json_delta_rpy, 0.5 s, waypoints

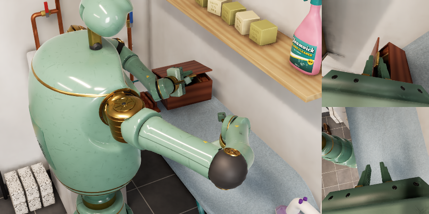R 368 -219 1008, 9 43 -90, 99 5 12, 26. L 494 258 1028, 86 48 -18, -1 -34 -94, 14. Base. Camera -268 -1173 2016, 33 75 -58, 91 -41 -1

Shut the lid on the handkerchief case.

{"right": {"position": {"x": -0.2, "y": 0.2, "z": 0.1}}, "left": {"position": {"x": -0.1, "y": -3.0, "z": -4.1}, "rotation": {"roll": 2.3, "pitch": 0.0, "yaw": 0.0}}}
